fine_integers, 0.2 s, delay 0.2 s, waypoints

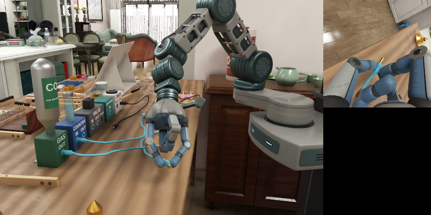R 511 216 60, 12 71 -70, 98 0 17, 10, tips 0 -15 158, 21 0 125, 0 14 160, 23 0 99. Base. Camera 616 820 380, -14 -95 -29, -99 15 0
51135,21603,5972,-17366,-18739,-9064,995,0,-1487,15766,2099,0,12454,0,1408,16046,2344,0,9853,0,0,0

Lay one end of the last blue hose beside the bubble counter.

54597,22153,7222,-20577,-15980,-9901,0,0,-1268,15643,2121,0,12479,0,775,15781,2370,0,9786,15,0,-13
